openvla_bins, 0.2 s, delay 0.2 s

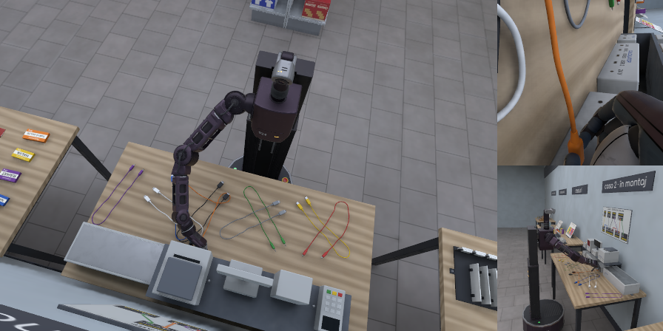R -230 399 1333, -19 92 34, 97 22 -4, 3, tips 18 27 91, 15 47 92, 5 38 53, -8 36 47, -18 36 42. Base. Camera 2210, 6 -43 -90

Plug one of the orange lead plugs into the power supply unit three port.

130 124 130 128 128 128 0 127 114 139 124 141 141 128 128 128 128 128 128 128 128 128 128 128 128
